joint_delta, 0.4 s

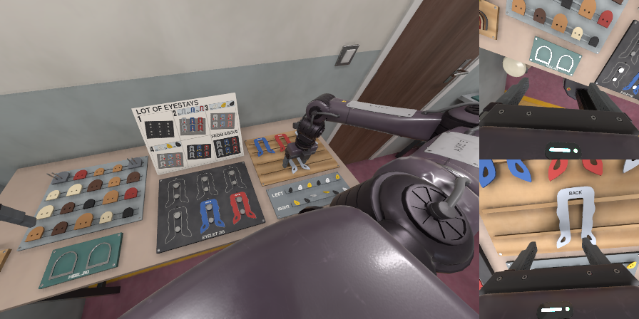R joints 99 93 -117 107 -73 -6 -60, 347 -468 55, 1 0 -100, -28 -96 0, 84. L joints -22 131 22 107 -71 33 129, 445 360 274, 0 0 -100, 0 -100 0, 110. Torso joints 799. Base. Head -31 53. Camera 118 -40 634, 51 -32 -80, -52 -85 0

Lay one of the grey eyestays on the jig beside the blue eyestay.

R472493496418534522427500 B500500500
